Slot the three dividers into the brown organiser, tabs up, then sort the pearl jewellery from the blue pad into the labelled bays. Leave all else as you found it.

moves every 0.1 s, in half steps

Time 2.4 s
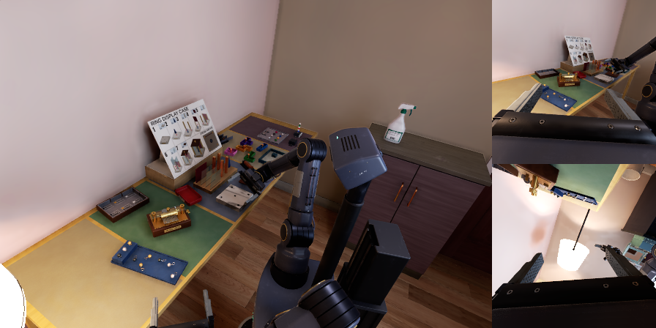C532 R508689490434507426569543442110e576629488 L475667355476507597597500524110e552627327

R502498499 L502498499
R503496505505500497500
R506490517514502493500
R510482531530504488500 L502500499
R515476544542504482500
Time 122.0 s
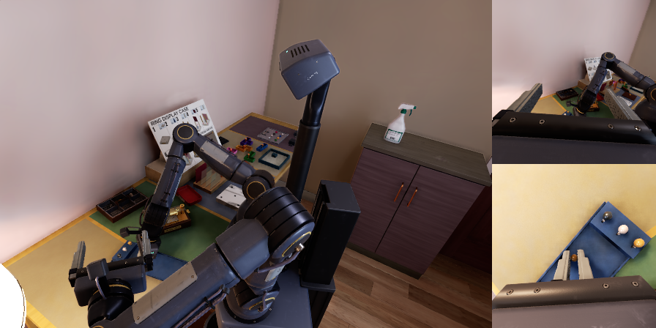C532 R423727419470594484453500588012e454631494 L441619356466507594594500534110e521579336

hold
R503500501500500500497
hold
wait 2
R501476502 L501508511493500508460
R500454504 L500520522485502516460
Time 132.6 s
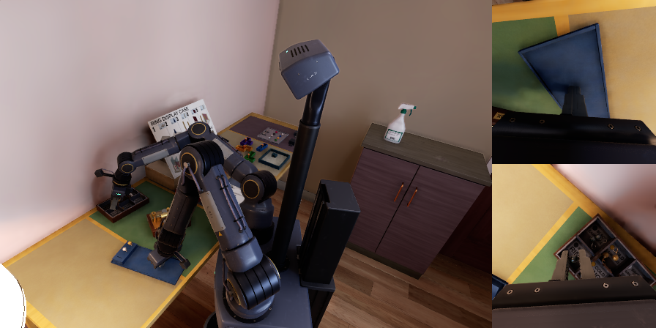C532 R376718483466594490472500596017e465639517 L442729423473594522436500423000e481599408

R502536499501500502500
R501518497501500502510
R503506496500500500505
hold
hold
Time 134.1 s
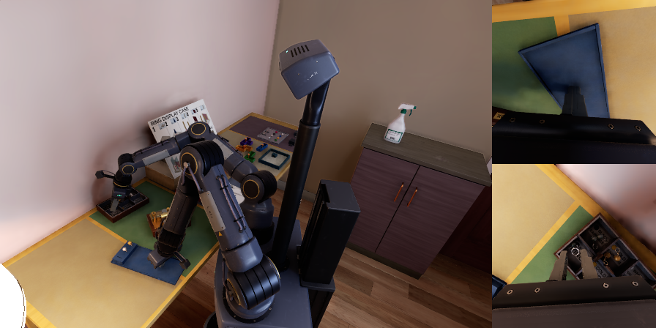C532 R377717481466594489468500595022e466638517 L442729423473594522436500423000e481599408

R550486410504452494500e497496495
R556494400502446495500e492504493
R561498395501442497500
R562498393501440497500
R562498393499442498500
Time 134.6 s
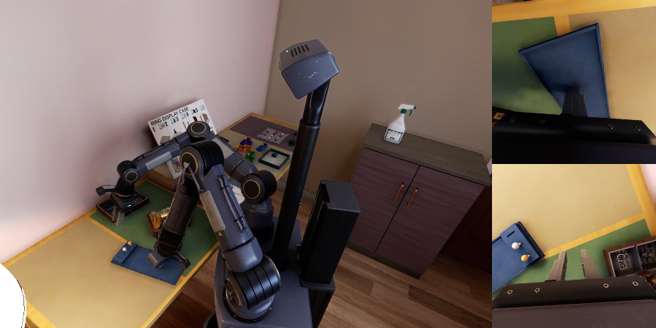C532 R391715456478595478428499570025e464637515 L442729423473594522436500423000e481599408

R560498394497442499500e480518481
R557498402495446503500
R549500417495454503500
R535502439496468502500
R522506458498478501500
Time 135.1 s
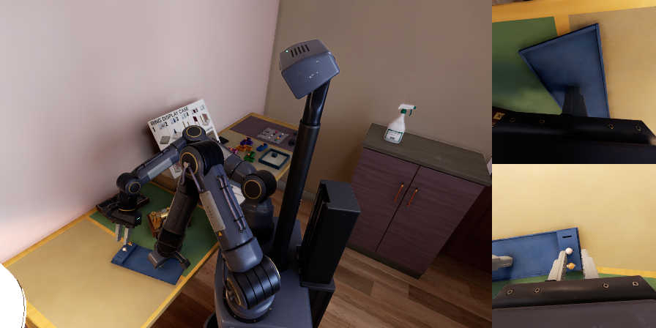C532 R404715433489594468406500533025e460640510 L442729423473594522436500423000e481599408

R511504481498490501500
R505500493
hold
hold
R500512500
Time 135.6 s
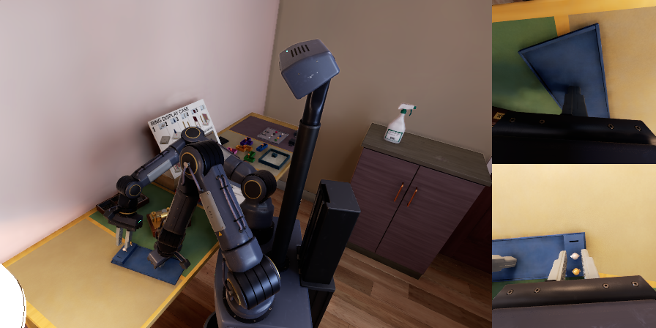C532 R406716431490594466404500529025e459641510 L442729423473594522436500423000e481599408

R500524500
R502528499
R502522499
R500516500e496520500
R500512500e499514503
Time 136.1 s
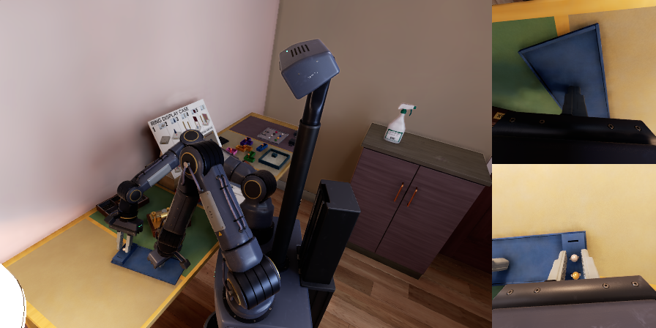C532 R405722431490594466404500529025e458645509 L442729423473594522436500423000e481599408

hold
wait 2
R501498497500500500494
hold
R502500499
hold
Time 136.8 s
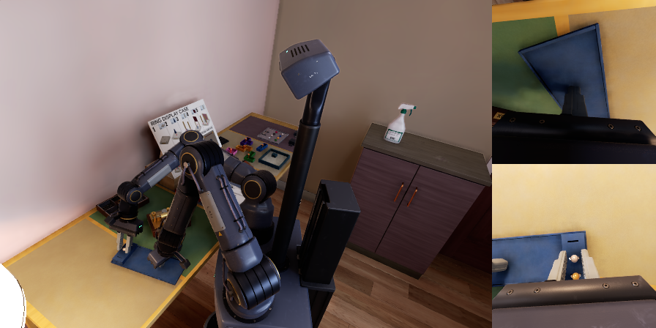C532 R405723431490594466404500529021e458645509 L442729423473594522436500423000e481599408

hold
R502498499500500500494
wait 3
R502498499500500500494
hold
hold
R502476499
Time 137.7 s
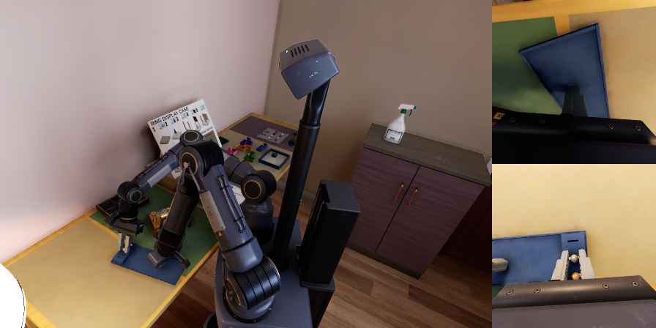C532 R405723431490594466404500529017e458645510 L442729423473594522436500423000e481599408

R501454502
R499438512502506499500
R497438530504516498500
R491460560505532496500e527466525
R486482591506548495500e533472533
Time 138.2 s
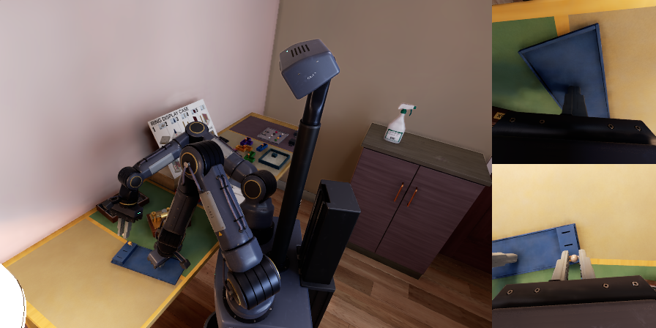C532 R404710440487595470410501544017e462636512 L442729423473594522436500423000e481599408

R484498605506556495500e536476534
R485500612507558497500
R484500610505558497500
R484500610505558497500
R483498608504558500500e535478523
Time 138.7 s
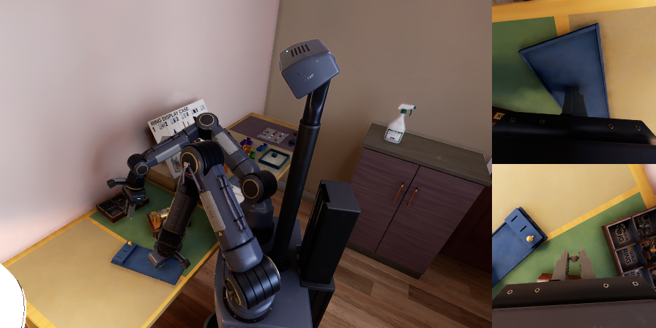C532 R399710468478596484443501582017e472629520 L442729423473594522436500423000e481599408

R482498611504558503500e532482520
R483498612503558505500e532484520
R483498608501558506500e527486516
R485498607499558507500
R485502603498554510500
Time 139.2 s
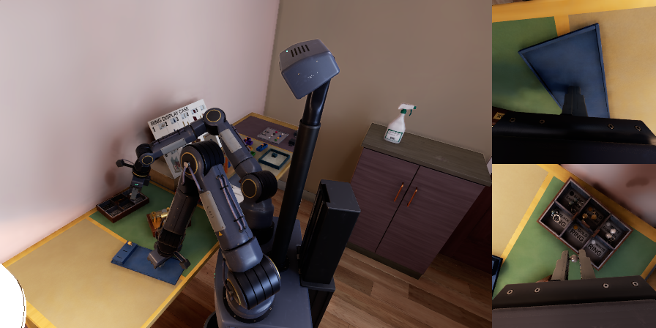C532 R395710494469595497487499599017e480625525 L442729423473594522436500423000e481599408

R489520583497544508500
R493540559499530507500
R498552528502516504500
R499552507501506502500e487532506
R501538497
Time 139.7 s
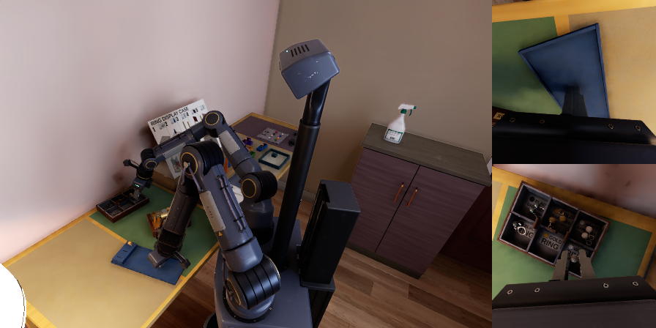C532 R393721508465594504512500599017e480629526 L442729423473594522436500423000e481599408

R501522497500500500510
R501506497500500500505
hold
hold
hold
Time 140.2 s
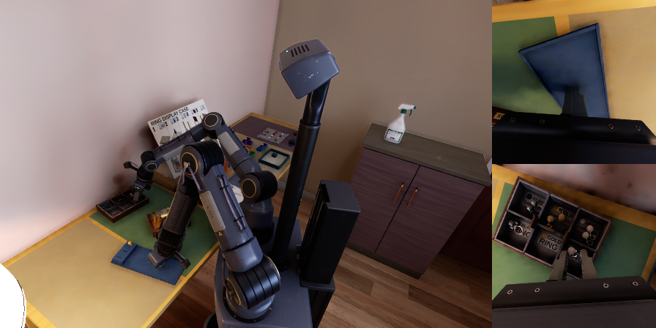C532 R393723508465594504512500599022e479631527 L442729423473594522436500423000e481599408

hold
hold
hold
hold
hold
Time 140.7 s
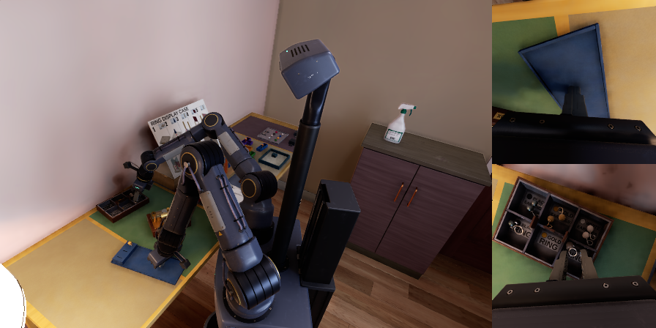C532 R393723508465594504512500599022e479631527 L442729423473594522437500423000e481599408

hold
hold
hold
hold
R504478498
R504458494502496499500
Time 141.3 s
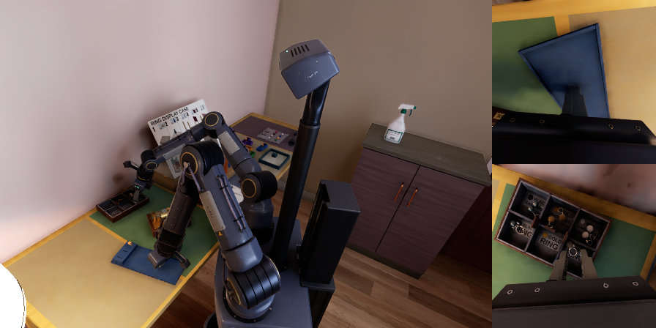C532 R393721508465594504511500599022e479630527 L442729423473594522437500423000e481599408

R508452470503482496500
R513464440501468493503
R517478414501454493500
R520492404503446492500e486510494
R520500399503442492500
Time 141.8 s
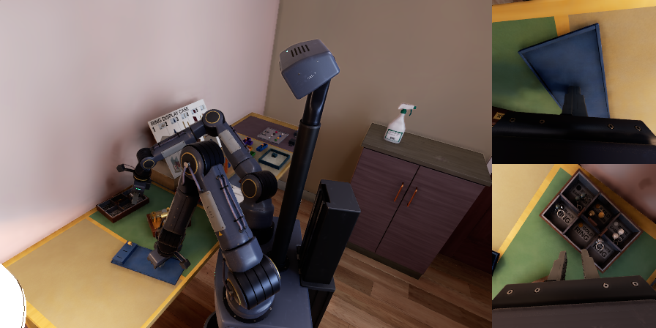C532 R396714492470595496481498598025e479627525 L442729423473594522437500423000e481599408

R521500401501444493500
R522498398498442496500
R523498400498444496500e475522490
R522498398497442499500
R521500401496442500500
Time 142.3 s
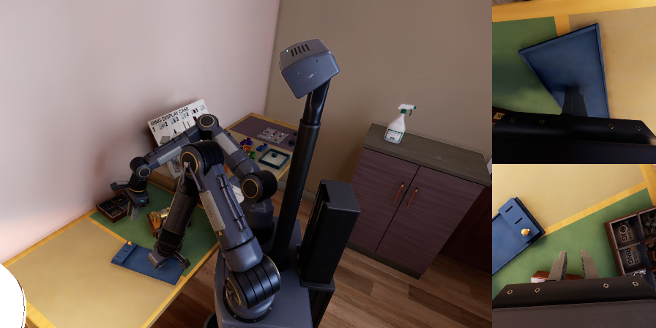C532 R402715464480596481431500573025e473631522 L442729423473594522437500423000e481599408

R522500403495444503500
R522498403495446503500e471530481
R520498408493448503500
R518500418494454505500
R513504438494466505500
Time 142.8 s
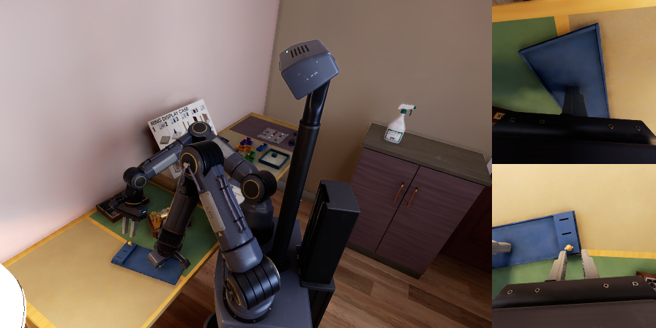C532 R407715442489594469406500535025e465638516 L442729423473594522436500423000e481599407

R510508460495478504500
R505506482498490501500
hold
R502500499500500500500
hold
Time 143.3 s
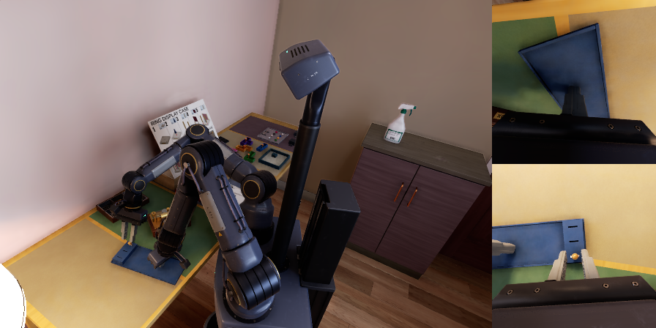C532 R408716438490594467404500529025e463640515 L442729423473594522436500423000e481599408

R502502499
R500512500
R501522502
R501526502
R503524501e496520502
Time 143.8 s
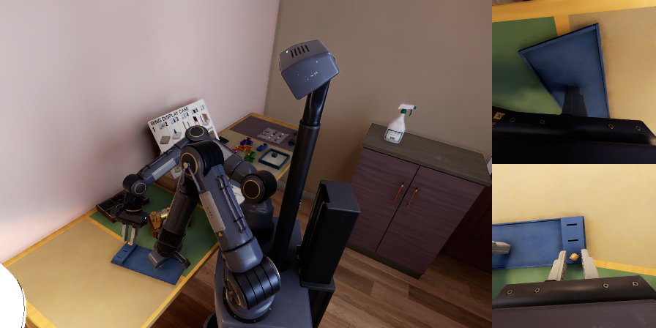C532 R408720439490594467404500529025e463642515 L442729423473594522436500423000e481599408

R502518499
R501510497
R501504497
hold
hold
R502498499500500500494
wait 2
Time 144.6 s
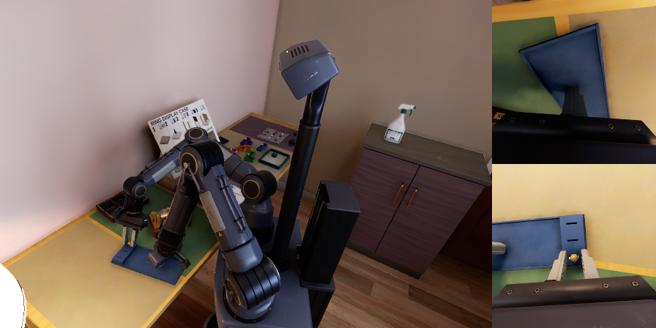C532 R408723439490594467404500529025e462644515 L442729423473594522436500423000e481599408

hold
hold
R502500499500500500494
hold
R501502497500500500495
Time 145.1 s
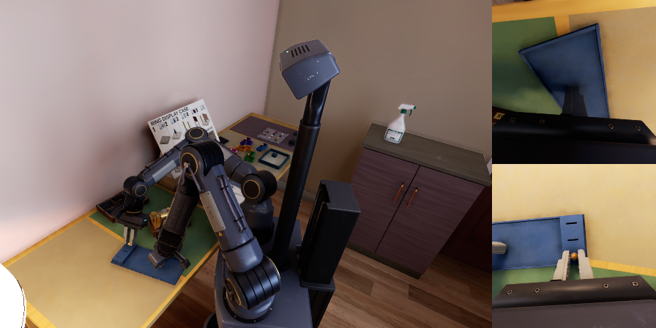C532 R408722439490594467404500529013e462644515 L442729423473594522436500423000e481599408

hold
R502508495500500500497
L500508500
R504512494500500500497
hold
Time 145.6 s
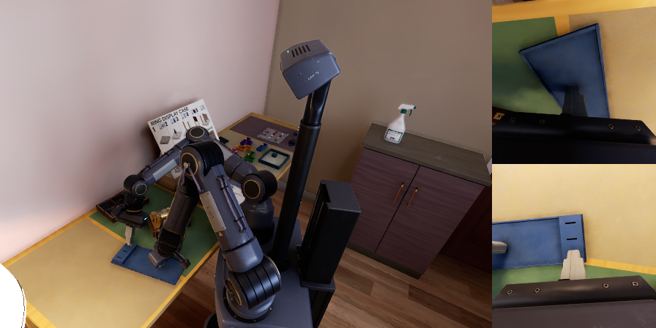C532 R407721440489594467404499529000e463643515 L442729423473594522436500423000e480599407

R501500497 L501500497
hold
hold
hold
hold
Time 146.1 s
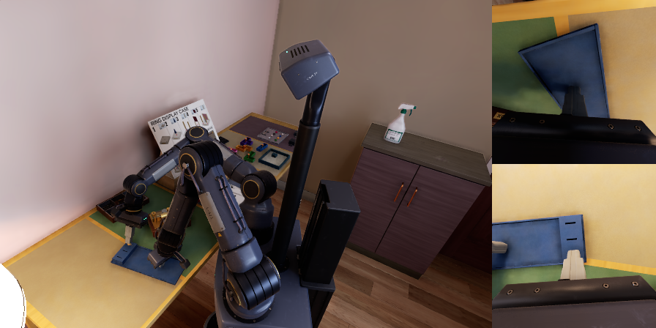C532 R407721439489594467404500529000e463643515 L442728423474594522436500423000e480599407

hold
hold
hold
hold
R502494499
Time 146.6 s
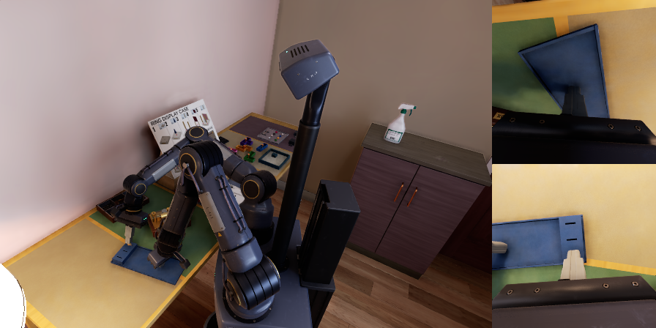C532 R407721439489594467404500529000e463643515 L442728423474594522436500423000e480599407

R504484498500500500525
R502478495
R504482494502500499500
R504490494
hold
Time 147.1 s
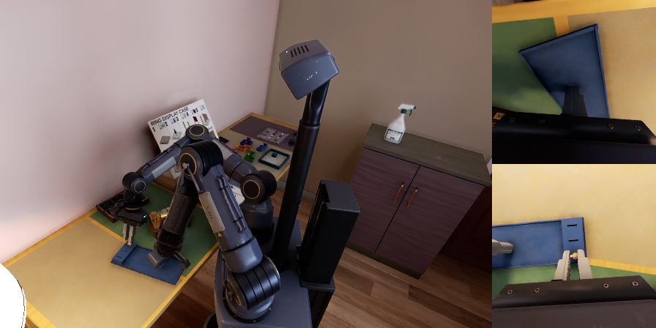C532 R408717439490594467404500529020e463641515 L442728423474594522436500423000e480598407

hold
hold
hold
hold
R499510498
R499522498
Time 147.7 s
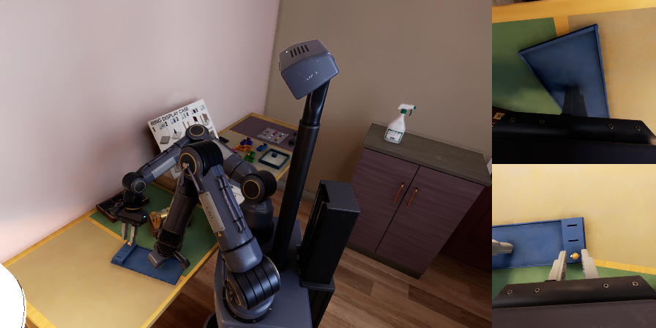C532 R408717439490594467404500529025e463641515 L442728423474594522436500423000e480598407

R501528497
R501526497
R501518497
R502510499
R502504499
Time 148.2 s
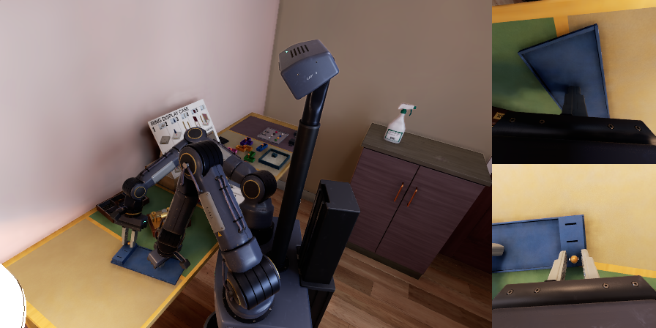C532 R407723438490594467404500529025e462644514 L442728423474594522436500423000e480598407

R502502499
R502500499500498500494
L500500500
hold
hold
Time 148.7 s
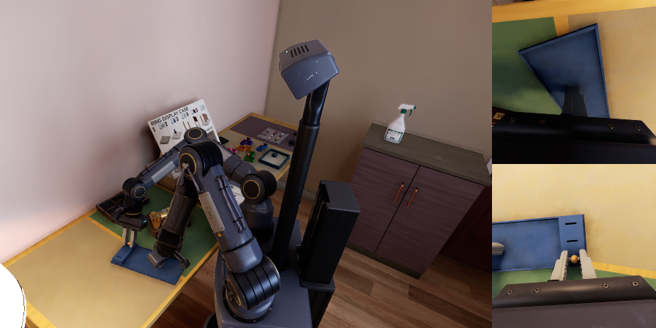C532 R407724439490594467404500528019e462644514 L442728423474594522436500423000e480598407

R502500499500500500494
hold
hold
hold
R501480497500500500494e504496505
R502458499500502500500e506484504
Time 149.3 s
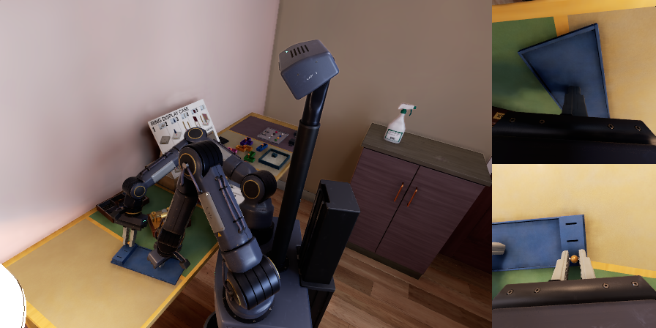C532 R407722439490594467404500529017e462644514 L442728423474594522436500423000e480598407

R498436505502506499500e511468504
R494430516504514498500
R487448537505530496500
R479478557506544495500 L502498499
R472496571508554494500 L502482499
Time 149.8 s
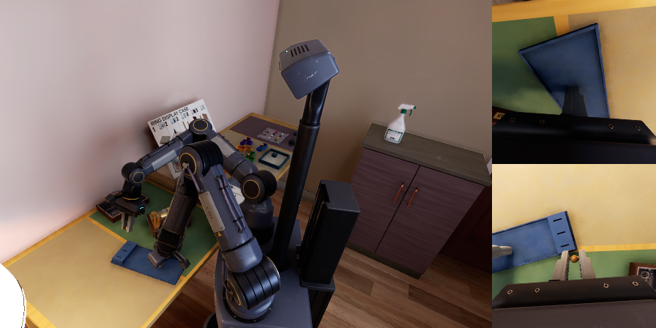C532 R404710448486595473414502551017e466634516 L442728423474594522436500423000e480598407

R471500574509556496500e514480506 L504460498500500500540
R473500573507556497500 L507440492500500500540
R474500570505556497500 L514432487500500500540
R472498571504556500500 L524422480500500500540
R473498573505556502500 L530416475500500500540
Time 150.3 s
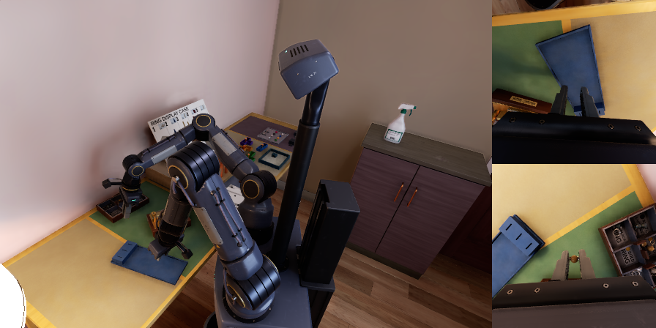C532 R396711467478597487449500586017e469629517 L445712420473594522437500423029e480587382

R473498573504556503500 L534412470500500500538
R473496573503556505500e508492503 L536412469
R473498573501556506500 L537412471
R474498575500558509500 L536418474
R472498571500556509500 L528436480
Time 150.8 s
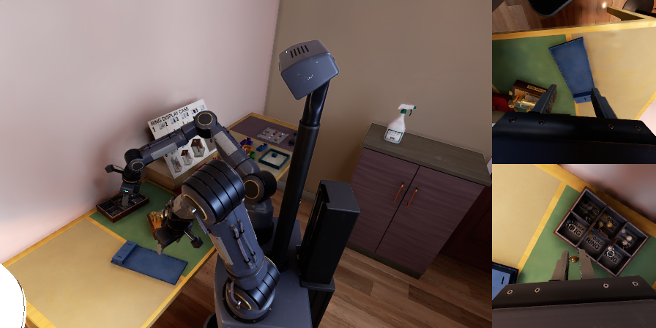C532 R389710486470595501497498600017e472626517 L453690413473594522437500423060e493580353

R474504570498554510500 L518456487
R481524553500540509500 L510478493
R489546536499528507500e488526503
R494556516
R498550505
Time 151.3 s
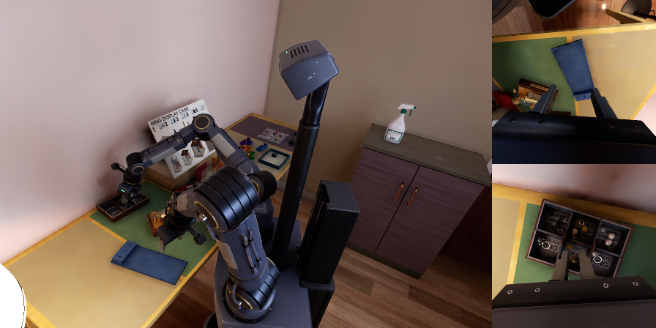C532 R385718496467594508524500597017e470629518 L455686412474594521436500423060e499579348

R502534499
R503518496500500500510
R503506496500500500505
hold
R502498499
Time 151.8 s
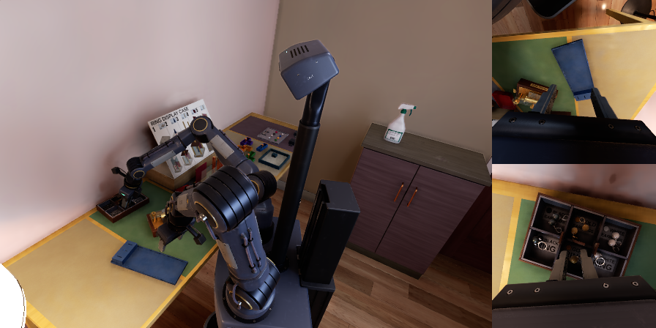C532 R385724496467594508524500597022e468632517 L455686412474594521437500423060e499579348

R502498499
hold
hold
hold
hold
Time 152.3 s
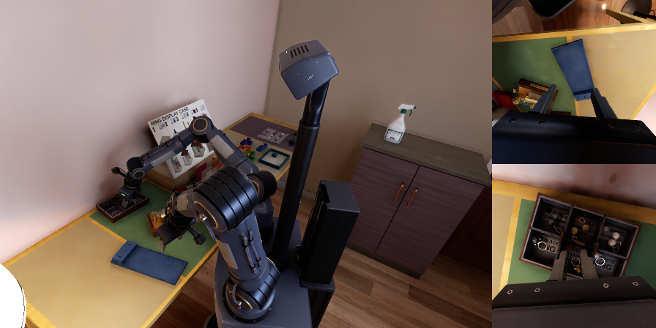C532 R385724496467594508524500597022e468632517 L455686412474594521437500423060e499579348

hold
hold
hold
hold
hold
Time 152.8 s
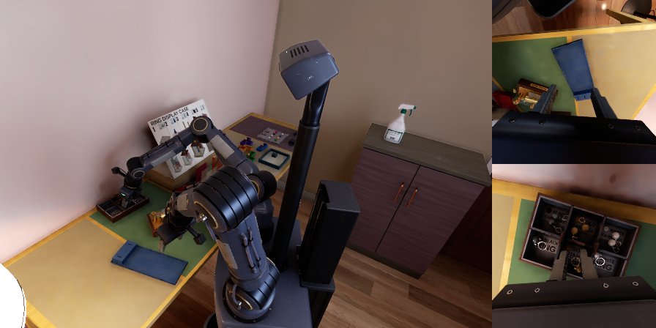C532 R385724496467594508524500597022e468632517 L455686412474594521437500423060e499579348

hold
hold
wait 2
R502478499
R502458499
R501434497
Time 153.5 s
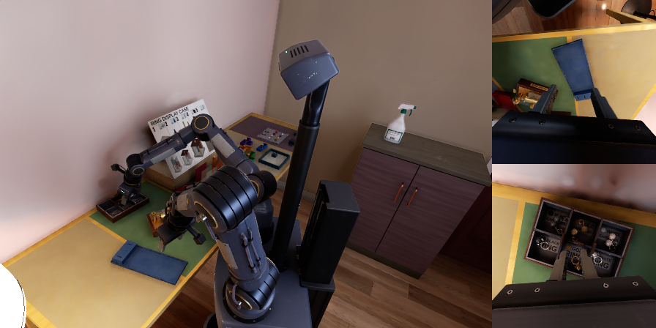C532 R385718496467594508524500597022e469629517 L455686412474594521437500423060e499579348

R503422496e518468500
R502412499e520464499
R501414502500500500538e516468497
R495422504498500492500e503482492
R491436509497500484500
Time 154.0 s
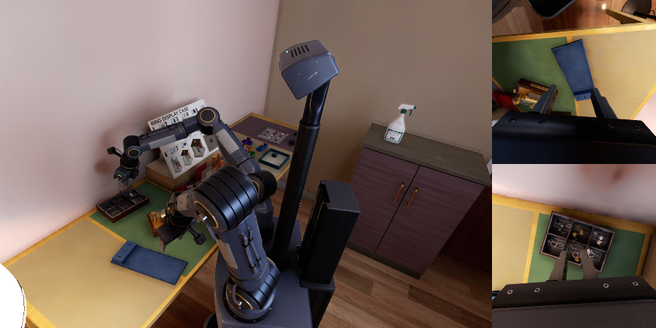C532 R384700497468595508524500597022e474621517 L455686412474594521437500423060e499579348

R487462511495500480500
R490486507496500482500
R497498504497500488500
R500498500
hold
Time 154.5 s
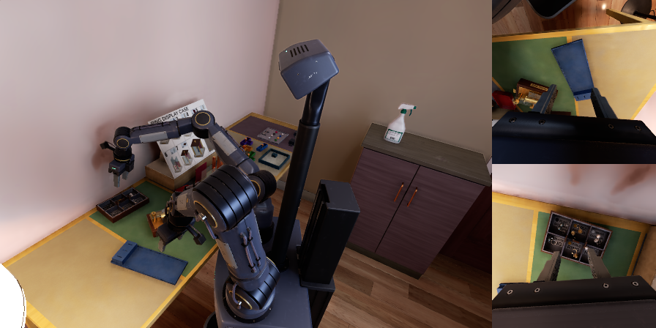C532 R382695498480598505524500597055e469624514 L455686412474594521437500423060e499579348

hold
hold
hold
hold
hold
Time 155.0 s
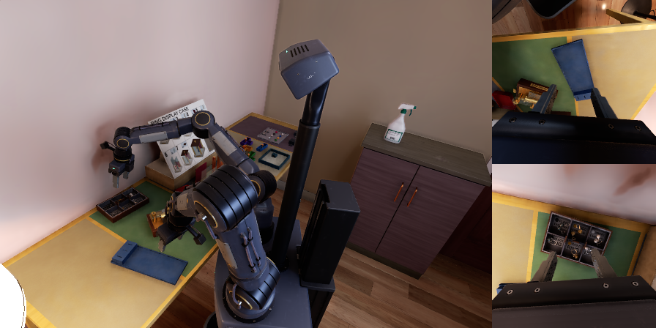C532 R382695498480598505524500597060e469624514 L455686412474594521437500423060e499579348

hold
hold
hold
hold
hold
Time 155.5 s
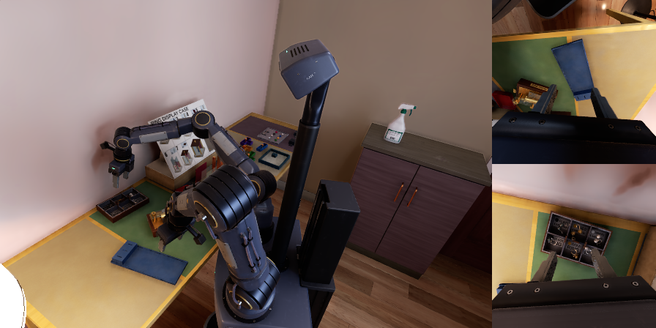C532 R382695498480598505524500597060e469624514 L455686412474594521437500423060e499579348

done
